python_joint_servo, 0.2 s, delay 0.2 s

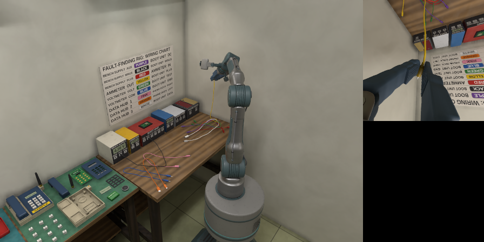R joints 54 0 86 28 56 -23, 443 -398 446, 67 -26 -70, 53 82 21, 10. Torso joints 23. Base. Camera -455 1008 1087, 56 -66 -51, -77 -64 -1
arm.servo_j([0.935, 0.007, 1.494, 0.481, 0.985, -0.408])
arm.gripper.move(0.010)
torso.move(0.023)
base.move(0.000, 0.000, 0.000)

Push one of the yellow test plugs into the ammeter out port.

arm.servo_j([0.944, -0.067, 1.457, 0.574, 0.912, -0.476])
arm.gripper.move(0.008)
